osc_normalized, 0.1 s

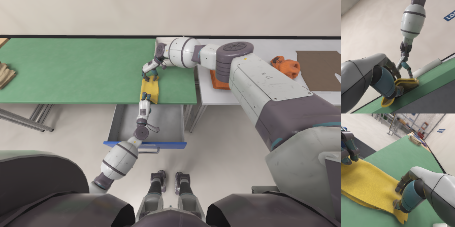R 763 154 826, 0 0 -100, 1 100 0, 26, tips 21 35 153, 30 81 154, 6 81 154. L 566 153 841, 87 -1 -49, -49 0 -87, 24, tips 22 -36 153, 30 -81 154, 6 -80 154. Base. Head 0 63. Camera 110 0 1514, 46 0 -89, 0 -100 0

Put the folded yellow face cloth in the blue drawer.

[0.000, 0.000, 0.000, 0.000, 0.000, 0.000, 0.57, 0.000, 0.000, 0.000, 0.000, 0.000, 0.000, 0.000, 0.000, 0.000, 0.000, 0.000, -0.004, 0.000, 0.000, 0.000, 0.71, 0.000, 0.000, 0.000, 0.000, 0.008, 0.000, 0.000, 0.009, 0.001, 0.000, 0.000, 0.000, 0.000, 0.000]
